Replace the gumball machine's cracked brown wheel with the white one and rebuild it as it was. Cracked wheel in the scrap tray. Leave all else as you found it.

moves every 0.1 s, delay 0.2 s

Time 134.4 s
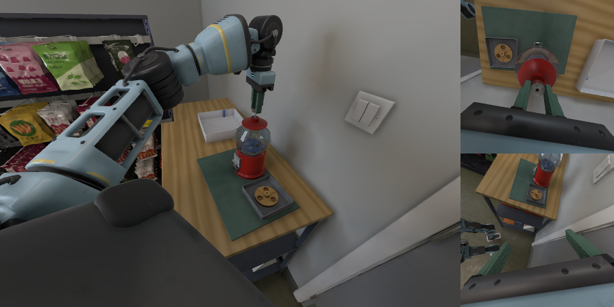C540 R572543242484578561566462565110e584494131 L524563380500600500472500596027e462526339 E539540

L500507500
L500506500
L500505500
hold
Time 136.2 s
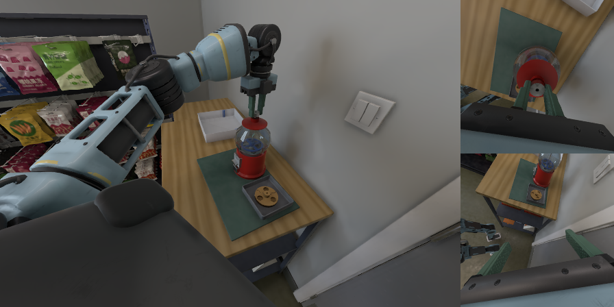C540 R572543242484578561566462565110e584494131 L524567380500600499591500541027e461529340 E539540

L500502500501557500500e498498500
L500502500501557500500
L500502500501557500500
L501502500501556500500
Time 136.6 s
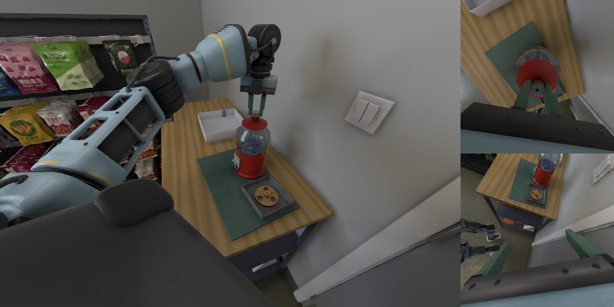C540 R572543242484578561566462565110e584493131 L524567379500600499592499460027e461529340 E539540

L501502500501557500500
L500502500501557500500
L500502500501558500500
L500502500501557499500
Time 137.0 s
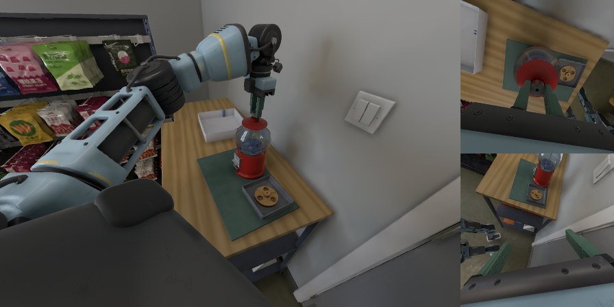C540 R572543242484578561566462565110e584494131 L524567379500600499533499405027e462530340 E539540

L501502500501557499500
L501502500501557500500
L501502500501557499500
L500502500501557499500
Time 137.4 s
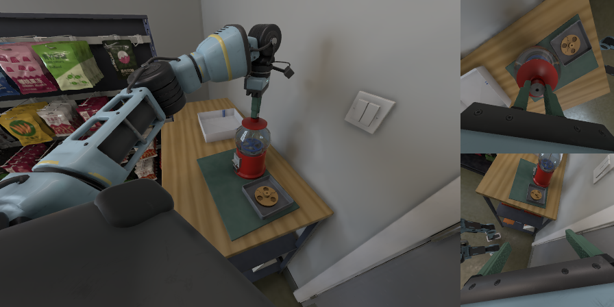C540 R572543242484578561566462565110e584494131 L524567380499600499451499413027e462530340 E539540

L500502500501557500500
L500502500501557500500
L500502500500557500500
L500502500500558500500
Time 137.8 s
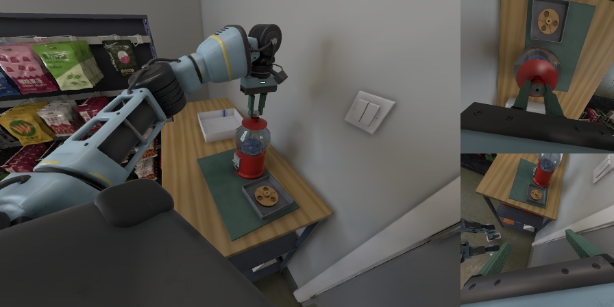C540 R572543242484578561566462565110e584494131 L524567380499600499403499477027e462531340 E539540

L500502500500556500500
L500502500500548500500
L500502500500538500500e498498500
L500502500500522500500
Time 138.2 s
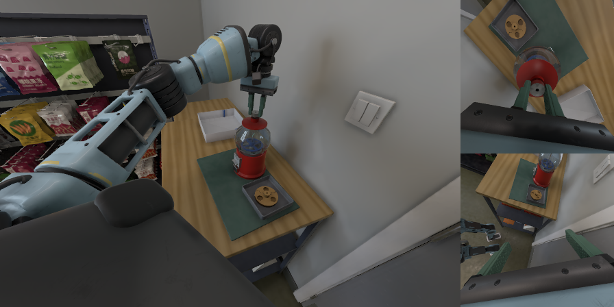C540 R572543242484578561566462565110e584494131 L524567380499600500418500557027e462532340 E539540

hold
hold
hold
L500502500500486500510
